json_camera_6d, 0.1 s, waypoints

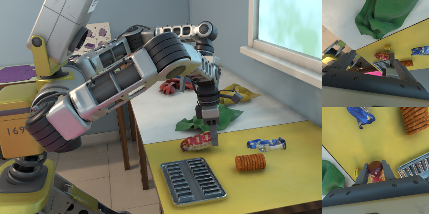R 169 100 1051, 18 93 33, -14 35 -92, 37. L 127 -57 1158, -16 99 -2, 84 13 -53, 110. Base. Camera 514, -7 -93 -35
{"right": {"position": [0.169, 0.100, 1.051], "rotation": [0.974, -0.116, -0.192, -0.140, 0.355, -0.924], "gripper": 0.037}, "left": {"position": [0.127, -0.057, 1.158], "rotation": [0.523, 0.103, 0.846, 0.836, 0.130, -0.533], "gripper": 0.110}, "base": [0.000, 0.000, 0.000]}

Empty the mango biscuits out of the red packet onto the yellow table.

{"right": {"position": [0.169, 0.083, 1.045], "rotation": [0.937, -0.256, -0.240, -0.140, 0.353, -0.925], "gripper": 0.033}, "left": {"position": [0.126, -0.057, 1.158], "rotation": [0.524, 0.102, 0.846, 0.836, 0.129, -0.533], "gripper": 0.110}, "base": [0.000, 0.000, 0.001]}
